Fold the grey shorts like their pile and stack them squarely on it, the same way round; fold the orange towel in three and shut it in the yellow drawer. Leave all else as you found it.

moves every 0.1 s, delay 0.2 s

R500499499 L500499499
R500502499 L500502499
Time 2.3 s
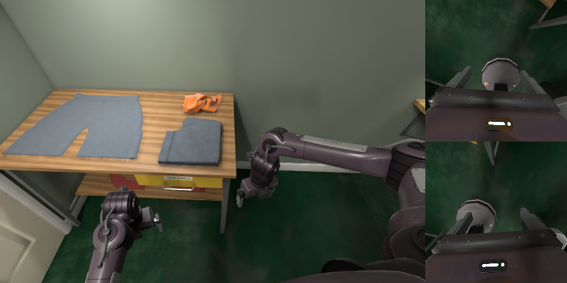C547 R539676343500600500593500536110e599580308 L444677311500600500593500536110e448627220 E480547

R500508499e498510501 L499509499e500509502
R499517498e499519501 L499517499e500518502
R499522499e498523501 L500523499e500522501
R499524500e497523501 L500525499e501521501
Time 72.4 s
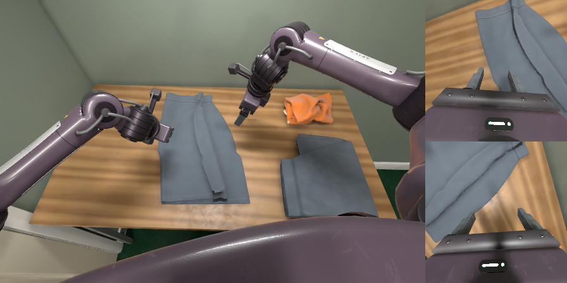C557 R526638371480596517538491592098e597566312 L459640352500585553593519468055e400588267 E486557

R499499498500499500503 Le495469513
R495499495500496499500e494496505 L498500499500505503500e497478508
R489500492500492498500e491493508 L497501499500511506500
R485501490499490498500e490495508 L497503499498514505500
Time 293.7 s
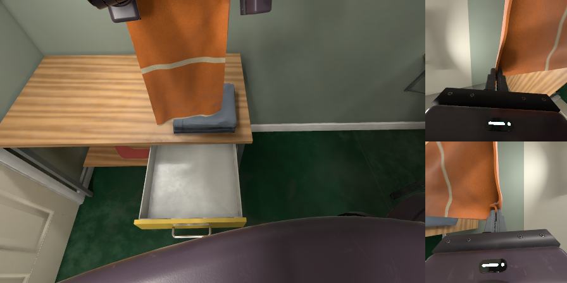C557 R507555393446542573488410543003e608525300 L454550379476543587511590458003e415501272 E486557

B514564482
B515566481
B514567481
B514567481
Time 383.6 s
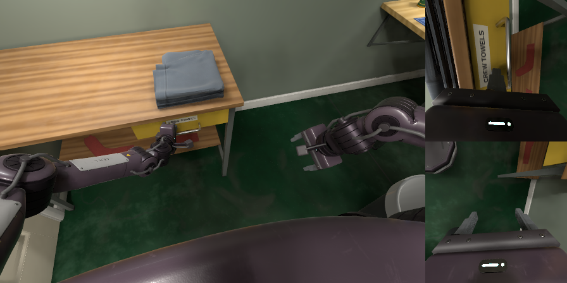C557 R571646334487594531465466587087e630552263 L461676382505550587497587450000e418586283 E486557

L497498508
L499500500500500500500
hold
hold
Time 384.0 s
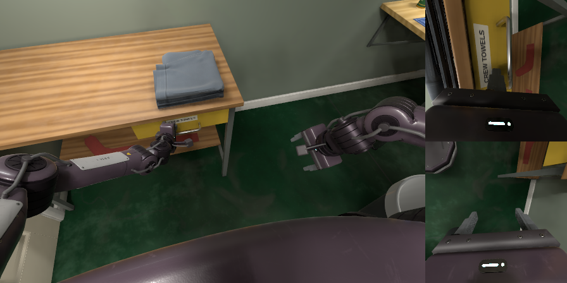C557 R571645335487594532465466587087e629552265 L461676384506550586497586450000e419586284 E486557

L499499500
hold
hold
L501493489501499500500
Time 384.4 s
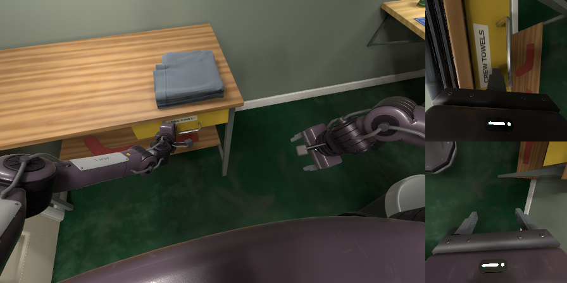C557 R571646334487594531465466587087e630552264 L461676383506550586497586450000e418586283 E486557

L502487477
L501486472499500500500
L499486472
L498486473e483488496
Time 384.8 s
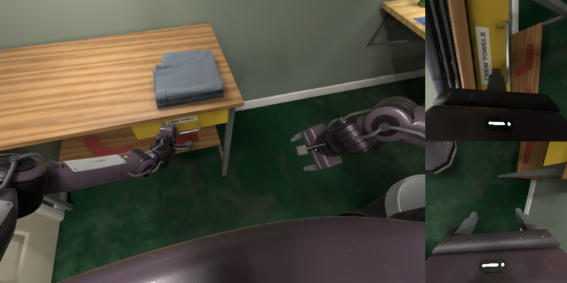C557 R571646334487594531465466587087e629552263 L462673378505550587497587450000e414584281 E486557

L497486473e484487496
L496486474499500500500e482491492
L495486474499499500511e480497486
L494485475498499500500e480496485
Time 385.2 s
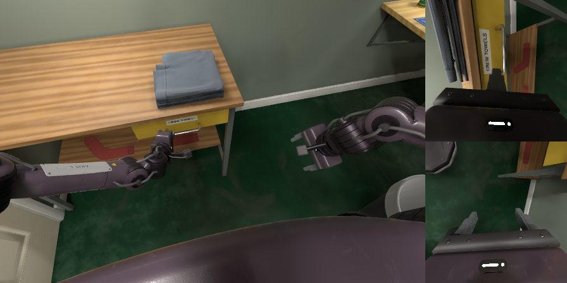C557 R571646334487594531465466587087e630552263 L461667366505551586497586449000e405578279 E486557

L493486474496500500521
L491485475495500500500
L489486474495500500532
L486486474495500500500
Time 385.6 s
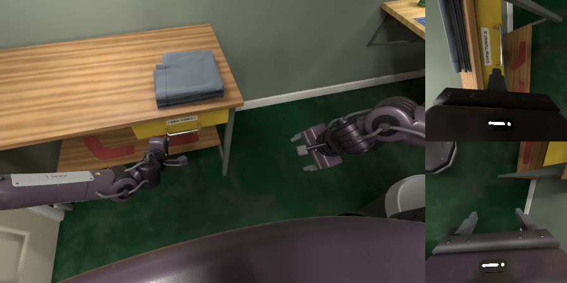C557 R571645334487594531465466587087e630552263 L459661355504554584498584446000e396575273 E486557

L484486474495501500524
L482485474495500500500
L481485473495500500511e480483475
L479484473495500501500e481482473
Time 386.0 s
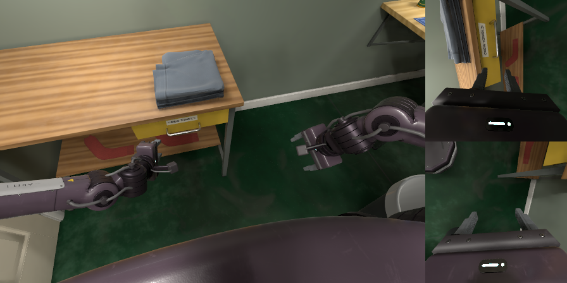C557 R571646334487594531465466587087e630552263 L453654343504561579497579439043e386569264 E486557

L477485473495500501510e482482470
L475485473495500500500
L474485473495500500511
L472484473495500500500
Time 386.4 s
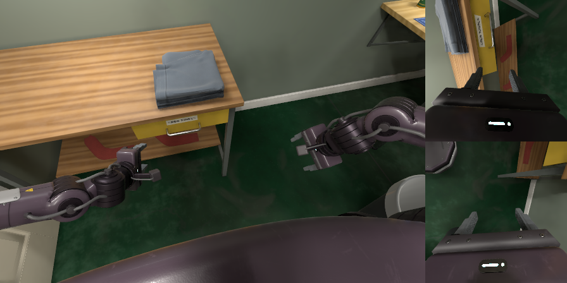C557 R571646334487594531465466587087e630552264 L445648332504567574496574433064e378561251 E486557

L470484473495500500510
L469484473494500500500
L471485475495500501500
L482491485497500501500
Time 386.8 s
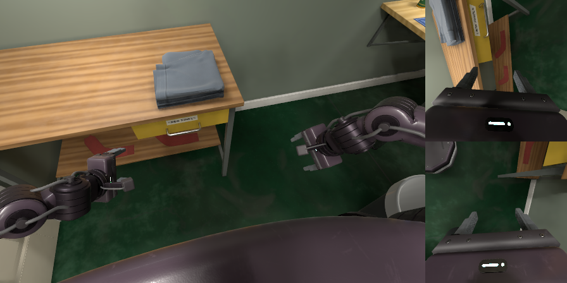C557 R571645334487594531465466587087e630552264 L432641320504572569497569428086e372555230 E486557

hold
hold
hold
L500499499
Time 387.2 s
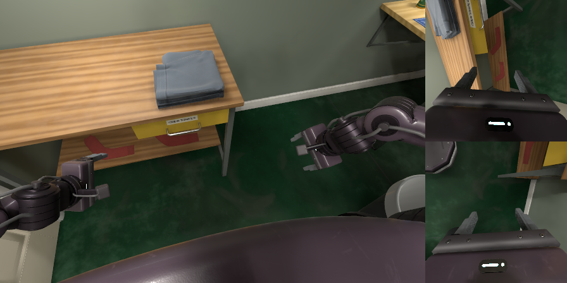C557 R571645335487594532465466587087e630552265 L425636313504576565496565424086e372552217 E486557

hold
L500498498
hold
hold
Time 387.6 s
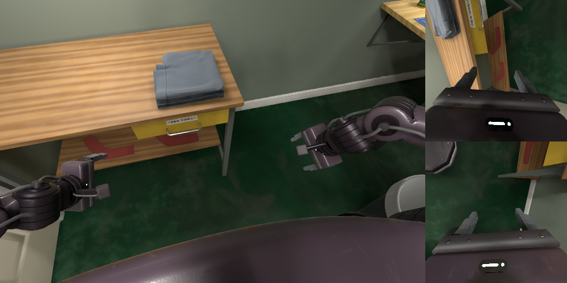C557 R571646334487594531465466587087e630552264 L425637313503576565496565424086e372552217 E486557

hold
hold
hold
hold
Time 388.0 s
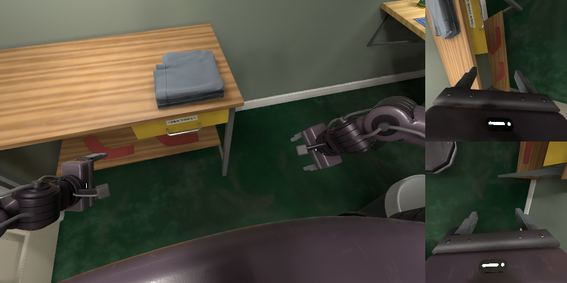C557 R571645334487594531465466587087e630552264 L425636313503576565496565424086e372552217 E486557

hold
hold
hold
hold
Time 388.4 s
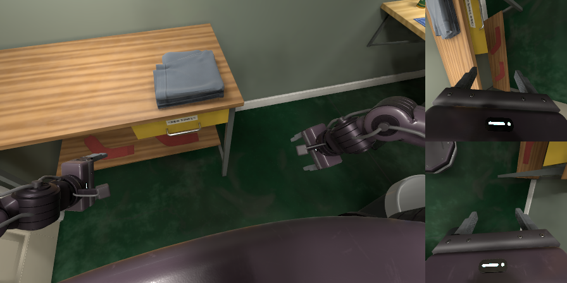C557 R571645334487594531465466587087e630552264 L425636313503576565496565424086e372552217 E486557

done
